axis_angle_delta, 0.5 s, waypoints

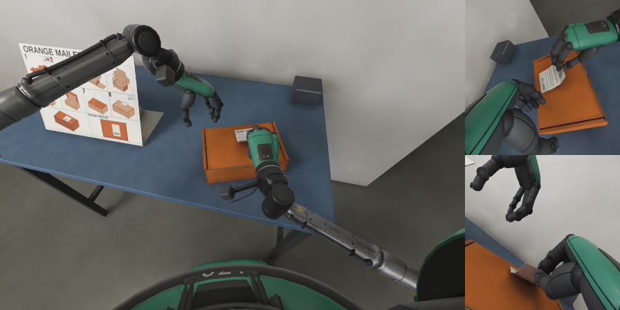R 457 -93 134, 75 2 -66, 66 2 75, 0, tips 14 41 123, 18 50 125, 4 52 124, -12 49 120, -27 49 109. L 491 43 191, -12 9 -99, -33 94 12, 59, tips 15 -10 124, 21 -83 125, 4 -84 125, -13 -85 122, -27 -83 111. Base. Head -5 50. Camera 104 -6 549, 59 -6 -81, -9 -100 1

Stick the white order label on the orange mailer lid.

right position: -0.5 -0.1 -2.3; rotation: -0.03 1.00 0.00 20.9; thumb: 0.3 1.4 -0.6; index: 0.1 -1.4 -0.6; middle: 0.0 -0.4 -0.2; ring: 0.0 0.1 0.1; little: 0.0 0.0 0.0
left position: 1.6 -8.0 -5.1; rotation: 0.17 0.26 -0.95 10.2; gripper: 5.9; thumb: 0.0 0.0 0.0; index: 0.0 0.0 0.0; middle: 0.0 0.0 0.0; ring: 0.0 0.0 0.0; little: -0.1 -0.4 -0.1
base: 0.0 0.0 0.0
head: 0.1 0.0
